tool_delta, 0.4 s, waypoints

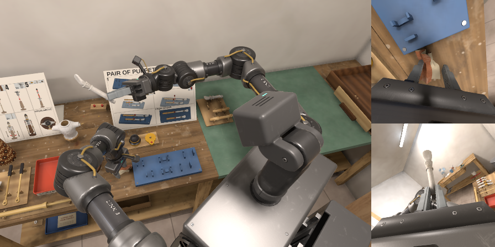R -208 590 546, -77 -16 -61, -58 58 58, 14. L -237 1034 510, 1 100 1, -35 1 -94, 46. Base. Camera 1047, 4 80 60, 100 -5 0

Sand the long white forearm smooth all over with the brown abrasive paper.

R500502500500500500486 L501499498499500500501 B500500500
